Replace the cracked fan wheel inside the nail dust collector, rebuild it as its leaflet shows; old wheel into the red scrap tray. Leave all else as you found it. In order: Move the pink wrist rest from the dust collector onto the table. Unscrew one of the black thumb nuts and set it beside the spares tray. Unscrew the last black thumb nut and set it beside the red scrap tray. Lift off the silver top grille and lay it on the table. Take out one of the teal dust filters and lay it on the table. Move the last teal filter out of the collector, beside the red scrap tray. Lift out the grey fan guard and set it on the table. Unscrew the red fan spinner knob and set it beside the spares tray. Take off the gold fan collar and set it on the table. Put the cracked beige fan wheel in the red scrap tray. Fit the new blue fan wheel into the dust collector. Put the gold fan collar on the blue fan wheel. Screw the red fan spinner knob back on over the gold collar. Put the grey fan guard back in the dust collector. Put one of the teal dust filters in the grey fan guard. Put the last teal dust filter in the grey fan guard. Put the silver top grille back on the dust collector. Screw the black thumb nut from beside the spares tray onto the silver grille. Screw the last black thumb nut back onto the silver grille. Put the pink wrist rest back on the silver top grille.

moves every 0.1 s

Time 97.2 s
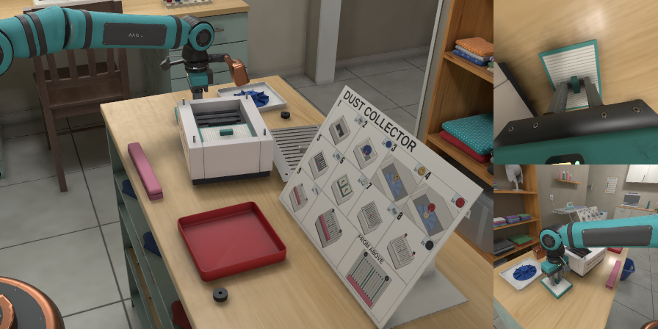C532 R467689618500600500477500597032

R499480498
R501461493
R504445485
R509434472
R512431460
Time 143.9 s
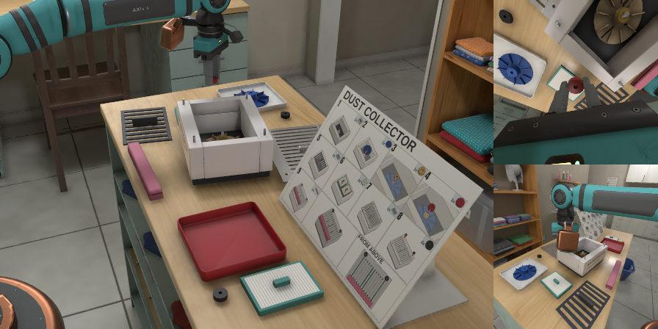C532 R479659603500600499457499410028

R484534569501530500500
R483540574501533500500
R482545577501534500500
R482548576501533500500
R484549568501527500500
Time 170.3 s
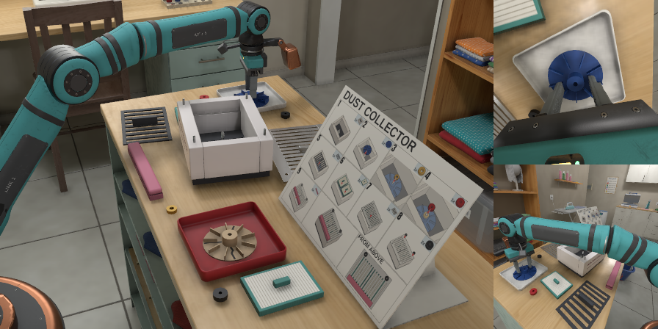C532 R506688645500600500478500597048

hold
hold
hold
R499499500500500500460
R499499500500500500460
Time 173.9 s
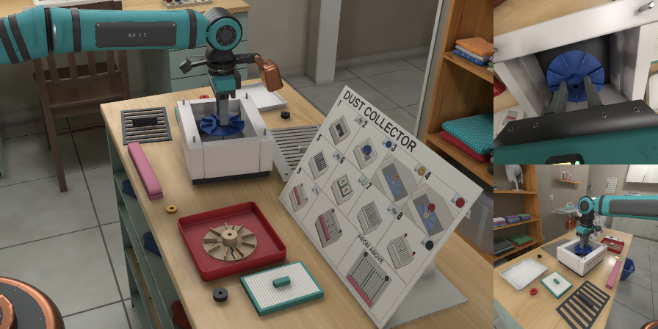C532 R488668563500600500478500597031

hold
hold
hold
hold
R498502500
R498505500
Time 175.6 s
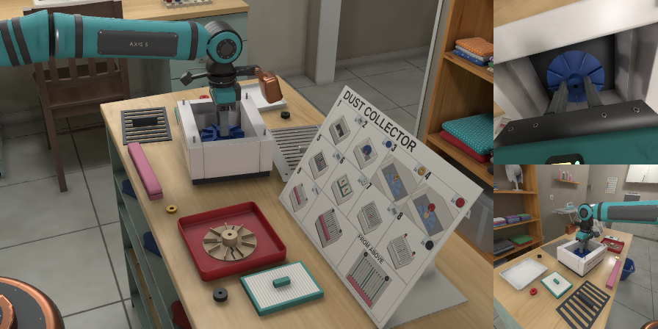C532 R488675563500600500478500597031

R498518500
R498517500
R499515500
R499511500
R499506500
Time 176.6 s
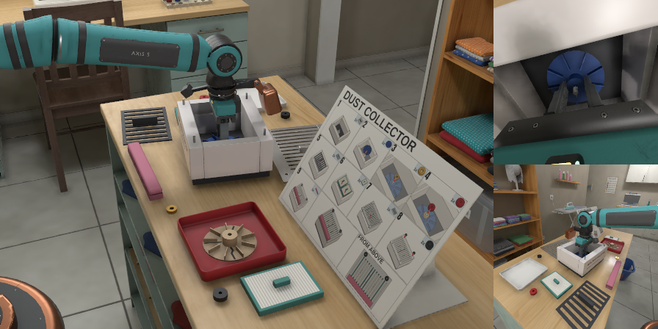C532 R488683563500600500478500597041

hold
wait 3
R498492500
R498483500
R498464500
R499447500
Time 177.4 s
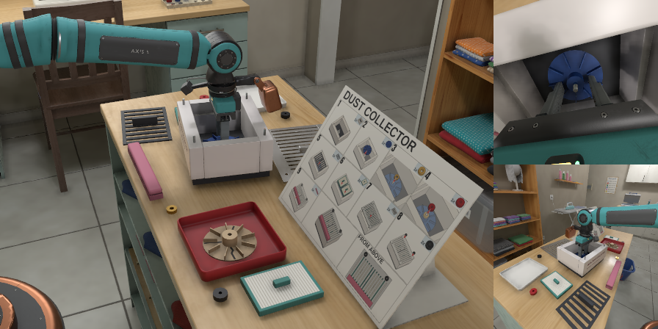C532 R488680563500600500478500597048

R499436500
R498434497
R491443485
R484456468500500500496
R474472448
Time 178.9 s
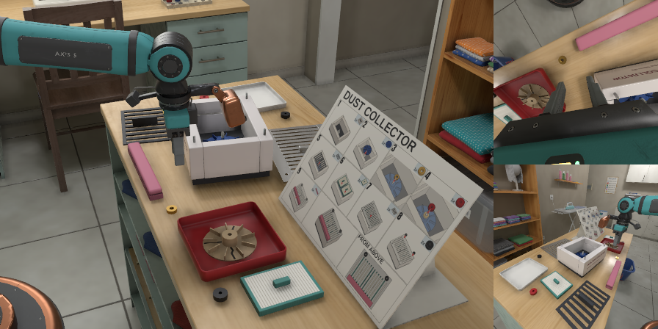C532 R466667512500600501478499598041

R486550474
R489537480
R492526487
R495514492
hold
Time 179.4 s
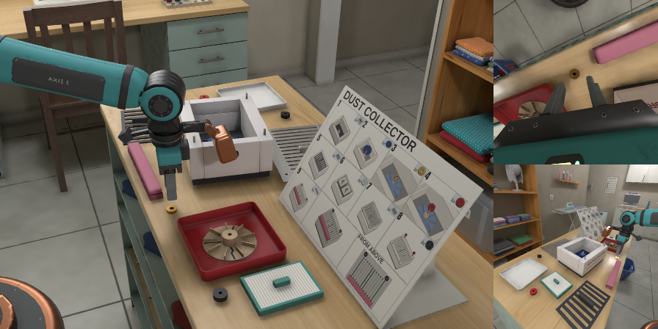C532 R462682504500600500478500598041

hold
hold
hold
R498506500
R498514500
R498522500
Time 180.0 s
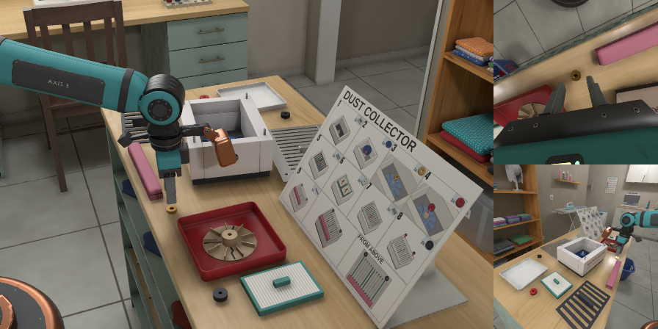C532 R462684504500600500478500597041

R499525500
R499523500
R499519500
R499512500
hold
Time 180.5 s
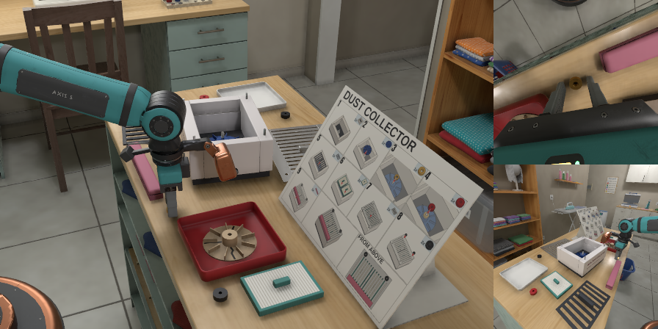C532 R462692504500600500478500597041

hold
hold
R499499500500500500460
hold
hold
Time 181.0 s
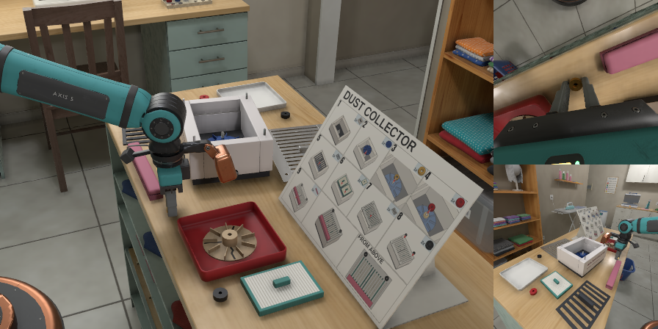C532 R462693504500600500478500597023

hold
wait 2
R498491500
R499481501
R501463506
R504446512
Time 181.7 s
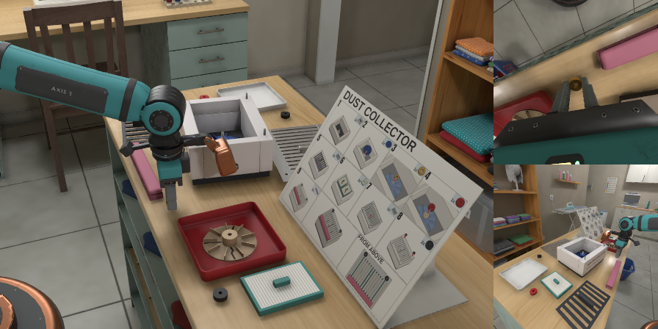C532 R462687505500600500478500597023

R508432520
R511425527
R513429531
R514438535
R518455543
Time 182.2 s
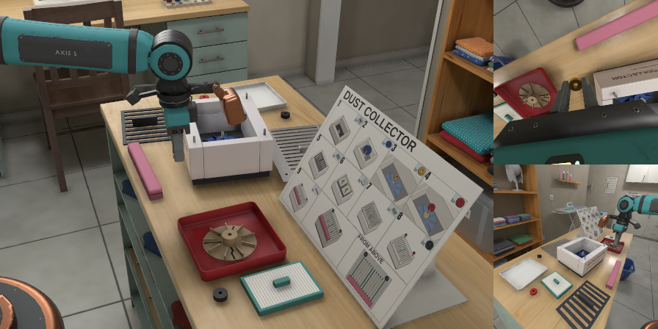C532 R467662515500600500478500597023

R522471553
R528482565
R532487575
R535489581
R536492582
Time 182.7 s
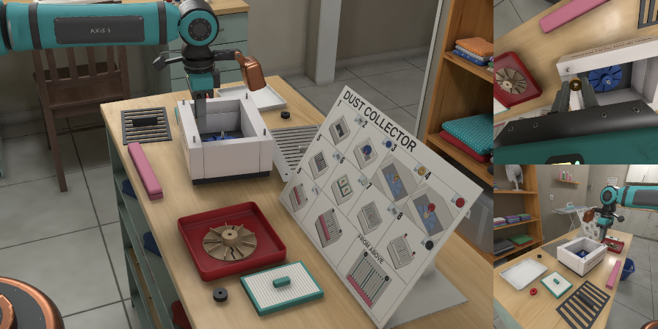C532 R478655541500600499478501597023

R533499577
R529509567
R520524548
R511537528
R504542513
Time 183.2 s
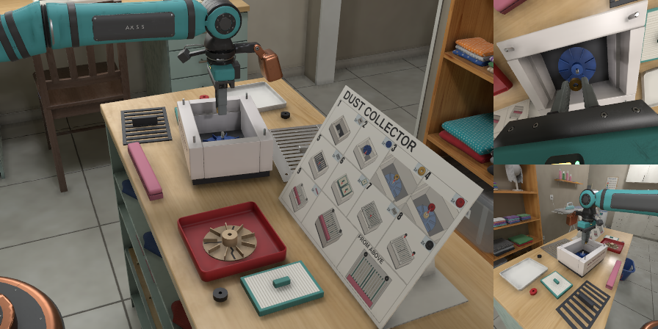C532 R488662562500600500478500597023

R500539504
R499531501
R499522500
R499513500
hold
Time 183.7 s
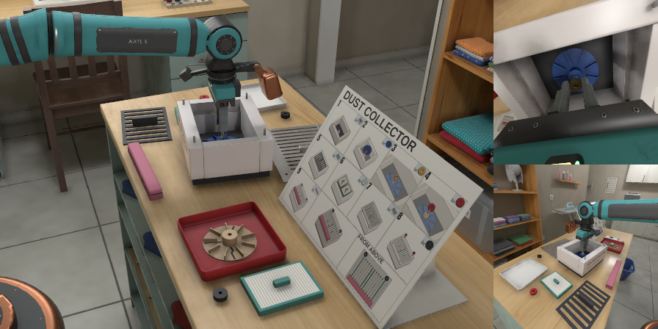C532 R488673563500600500478500597023

hold
hold
hold
R499502500
R499505500
R499507500
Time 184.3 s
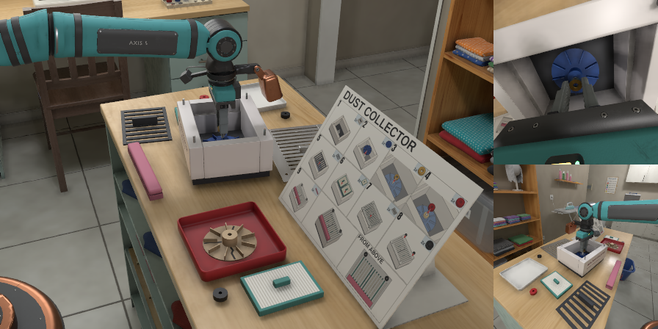C532 R488674563500600500478500597023

R499506500
R499504500
R498503500
hold
hold
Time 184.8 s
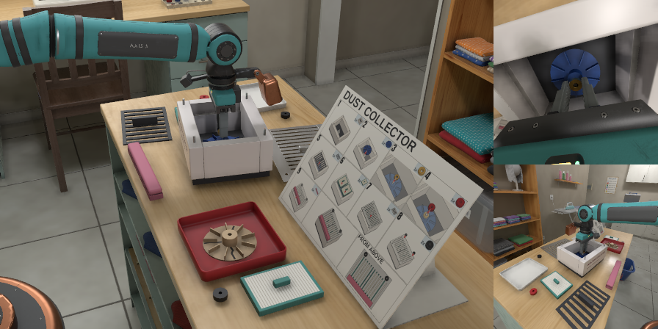C532 R488676563500600500478500597023

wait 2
R499503500
R499508500
R499511500
R499511500
hold
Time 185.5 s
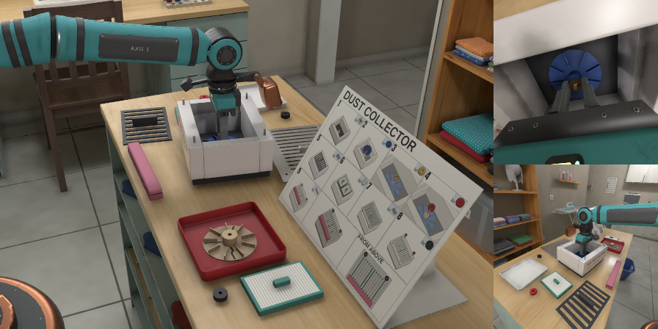C532 R488679563500600500478500597023

hold
hold
hold
R499499500500500500517
hold
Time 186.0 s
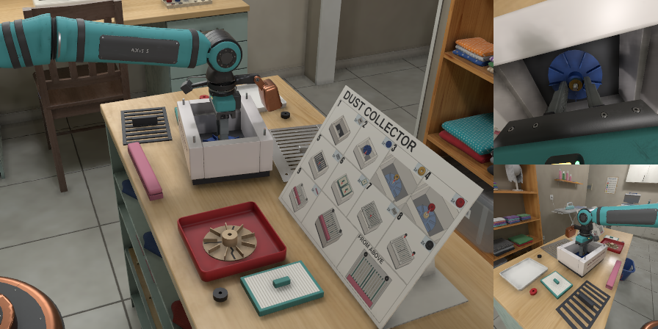C532 R488680563500600500478500597040

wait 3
R498499500
hold
hold
R499491500
R499481500
R499462500
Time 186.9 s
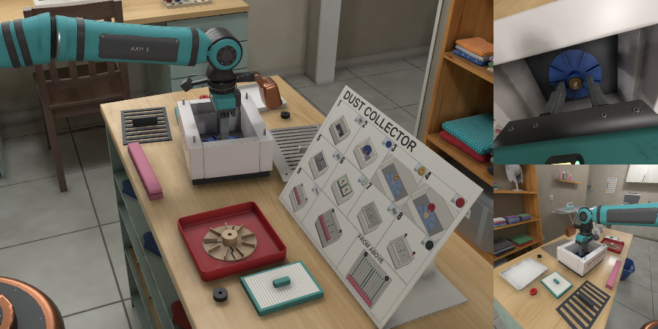C532 R488678563500600500478500597040

R498446500
R498437502
R497438508500498500503
R493452527500490500500
R489468547500481500500
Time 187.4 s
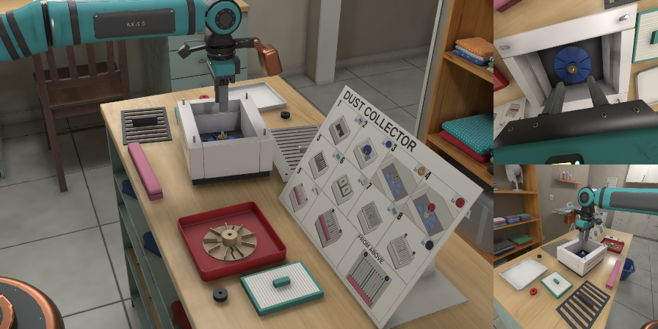C532 R487657566500600500473500596043

R485485563500469500500
R484497568500459500500
R483505568500453500500
R484511568500449500503
R484516567500448500500
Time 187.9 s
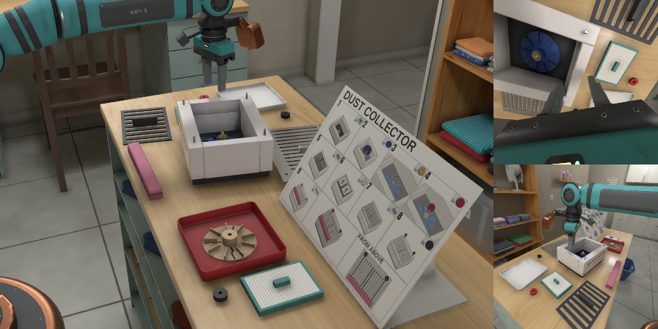C532 R482657592500600499427501568046

R485519566501448500500
R484522565501448500500
R485525564501448500500
R485529563500448500500
R486531562500448500500
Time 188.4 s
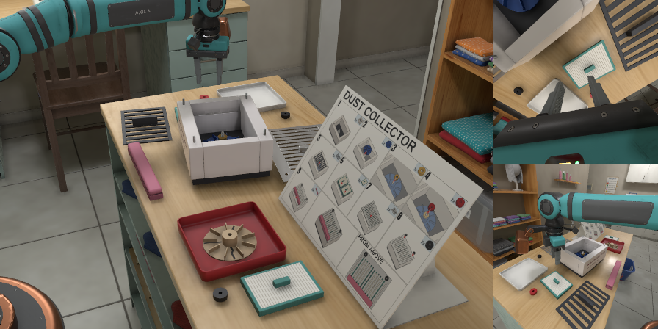C532 R476666616501600499400501505046

R486533562500449501500
R486534561501452501500
R486532557501461501500
R488529551501472500500
R490522540501484500500
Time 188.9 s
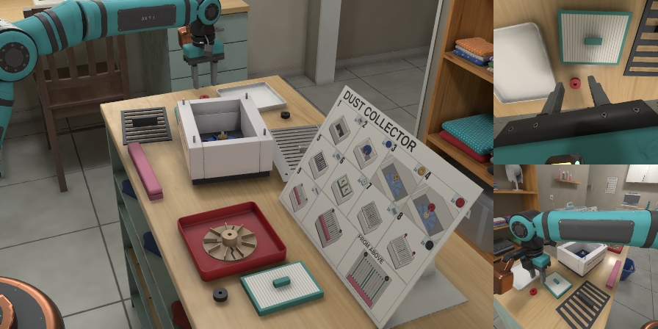C532 R471679639500600500412500452046

R493515528
R495508516500497500500
hold
hold
hold
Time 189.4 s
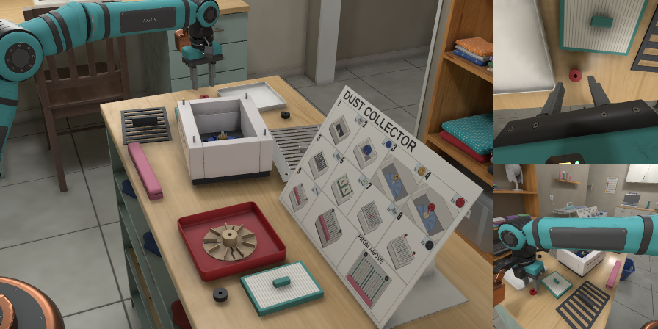C532 R470682644500600500414500448046

hold
hold
hold
R500499499
hold
R500499498
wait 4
R500505500
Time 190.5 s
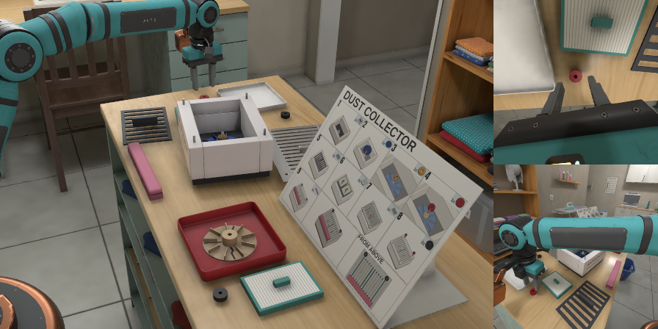C532 R470682644500600500414500448046

R500513499
R500521499
R499525499
R499523500
R499519500
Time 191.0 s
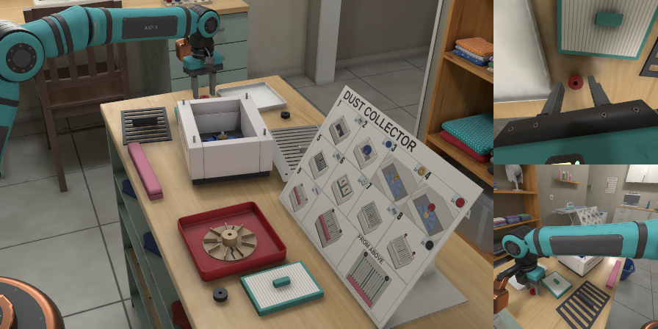C532 R470690644500600499414500448046

hold
hold
R499501499
hold
R499499499501500500460
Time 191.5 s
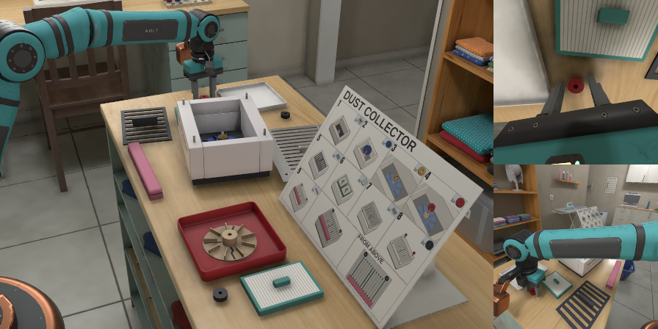C532 R470693644500600500414500448045

R499499499501500500460
R499499499500500500465
R500499500500500500500
hold
hold
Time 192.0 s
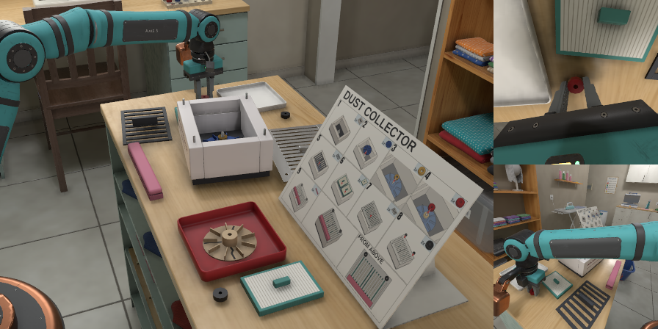C532 R470693644500600500414500448028

R499498499
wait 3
R499492499
R500484497
R502469488500498500500
R505457474500494500500
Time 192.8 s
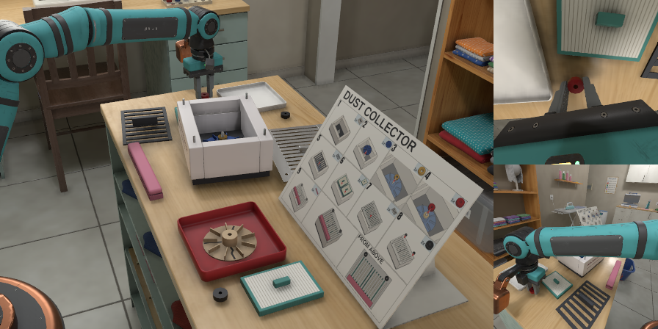C532 R470689643500600500415500448028

R508449457500488500500
R511446442500481500500
R513448433500476500500
R514450428500472500500
R514454428499472500500
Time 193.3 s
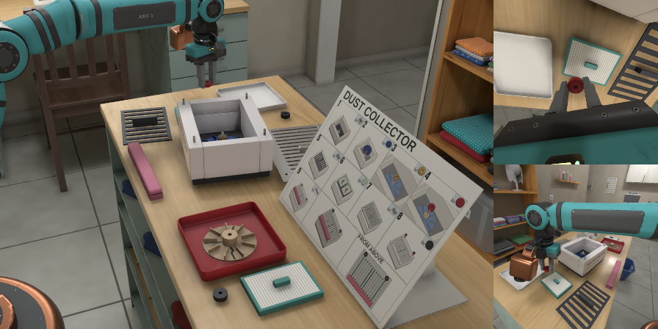C532 R475670623500600501429501429028

R514458431499473500500
R512465437499475500500
R512473441499477500500
R513479436499477499500
R514483429499475499500
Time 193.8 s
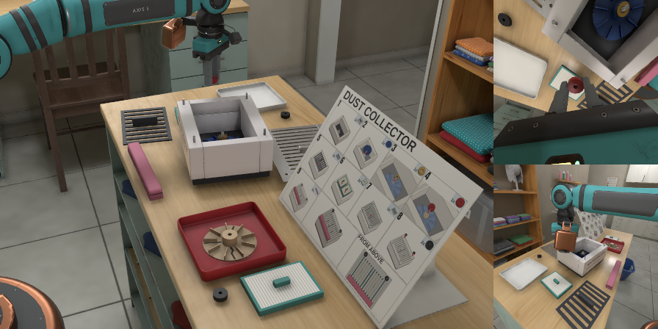C532 R480657598500600501457500410028

R516486420499474499500
R516489418499474500500
R515498423499479500500
R512509434499485500500
R508525454
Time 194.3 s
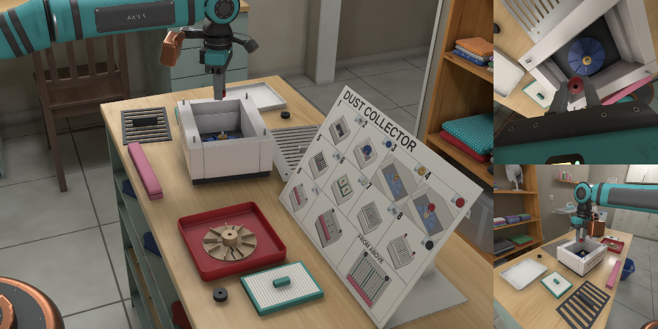C532 R487655569500600501487501401028

R503538474499496500500
R501542489
R500539497
R499529499
R498520499
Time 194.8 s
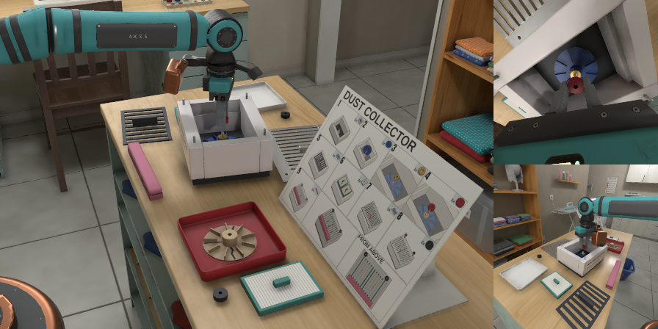C532 R488669563500600500491500400028

R498511500
hold
R499501500
hold
hold
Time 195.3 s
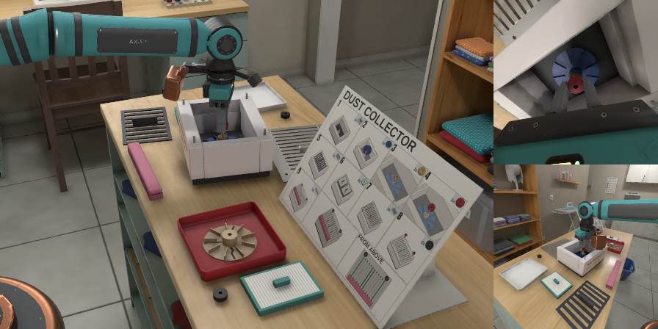C532 R488672562500600500490500400028

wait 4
R498498501
hold
hold
R498502500
R498505500
R498507500
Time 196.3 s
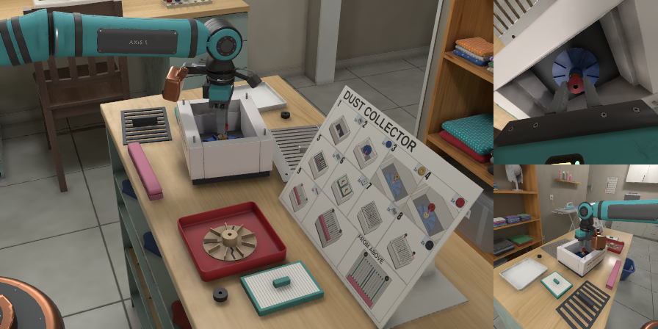C532 R488673563500600500490500400028

R499507500
R499505500
R499504500
hold
hold
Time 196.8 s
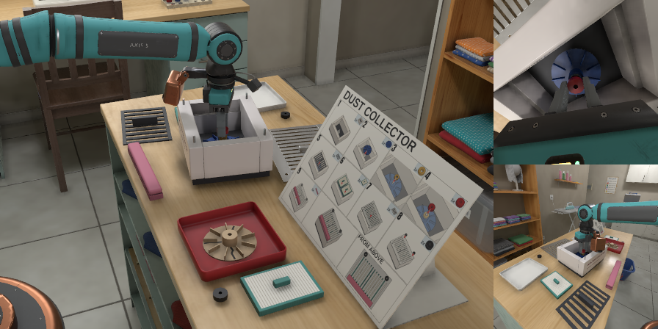C532 R488676563500600500490500400028

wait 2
R498501500
R498503500
hold
R499501500
hold
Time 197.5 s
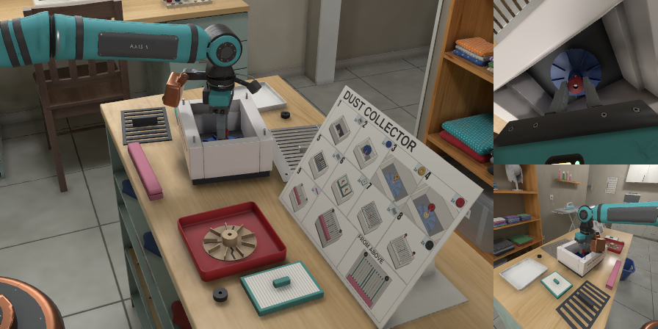C532 R488677563500600500490500400028

hold
R499499500500523500500
R499499500500546500500
R499499500500566500500
R499499500500574499500
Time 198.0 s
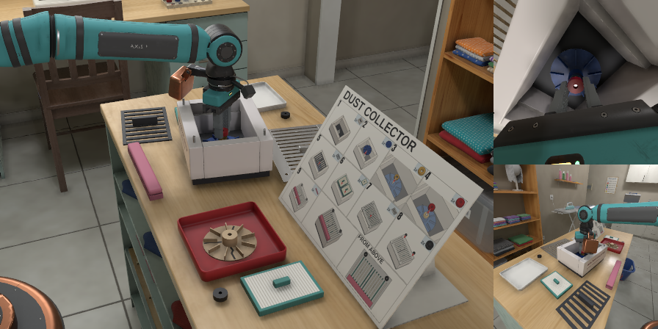C532 R488677563500600500448500415028

R499499500500577499500
R499499500500578499500
R499499500500578500500
R499499500500578500500
R499499500500578500500
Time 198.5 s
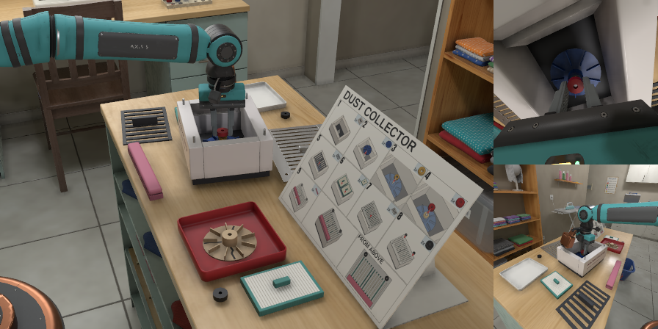C532 R488677563500600500400500502028

R498499500500578500500
R498499500500579500500
R498499500500579500500
R498499500500579500500
R498499500500578500500
